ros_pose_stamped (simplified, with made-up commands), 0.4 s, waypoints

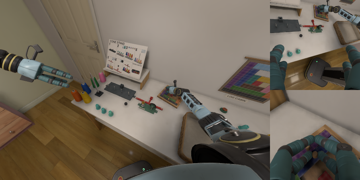R 616 -532 56, 78 -13 -62, -17 -99 0, 0, tips 19 -7 130, 19 6 130, -19 12 131, -19 -12 131. L 523 175 435, 2 -74 -68, -82 -40 41, 112, tips 19 66 131, 19 -66 131, -19 -66 131, -19 66 131. Base. Camera 130 -25 698, 65 -21 -73, -31 -95 0
right_pose: {position: {x: 0.6157, y: -0.5321, z: 0.0564}, orientation: {x: 0.896, y: -0.077, z: 0.436, w: 0.036}}
right_gripper: {position: 0.0000}
right_thumb: {thumb_x: 0.0186, thumb_y: -0.0073, thumb_z: 0.1302}
right_index: {index_x: 0.0186, index_y: 0.0059, index_z: 0.1303}
right_middle: {middle_x: -0.0186, middle_y: 0.0121, middle_z: 0.1314}
right_ring: {ring_x: -0.0186, ring_y: -0.0122, ring_z: 0.1314}
left_pose: {position: {x: 0.5227, y: 0.1747, z: 0.4346}, orientation: {x: 0.812, y: -0.422, z: 0.195, w: 0.352}}
left_gripper: {position: 0.1117}
left_thumb: {thumb_x: 0.0186, thumb_y: 0.0661, thumb_z: 0.1310}
left_index: {index_x: 0.0186, index_y: -0.0661, index_z: 0.1310}
left_middle: {middle_x: -0.0186, middle_y: -0.0661, middle_z: 0.1310}
left_ring: {ring_x: -0.0186, ring_y: 0.0662, ring_z: 0.1310}
base: {forward: 0.0000, left: 0.0000, turn_left: 0.000}

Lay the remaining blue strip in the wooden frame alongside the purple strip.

right_pose: {position: {x: 0.6178, y: -0.5307, z: 0.0473}, orientation: {x: 0.896, y: -0.076, z: 0.436, w: 0.036}}
right_thumb: {thumb_x: 0.0186, thumb_y: -0.0057, thumb_z: 0.1296}
right_index: {index_x: 0.0186, index_y: 0.0028, index_z: 0.1289}
right_middle: {middle_x: -0.0186, middle_y: 0.0061, middle_z: 0.1294}
right_ring: {ring_x: -0.0186, ring_y: -0.0062, ring_z: 0.1294}
base: {forward: -0.0001, left: -0.0002, turn_left: 0.000}
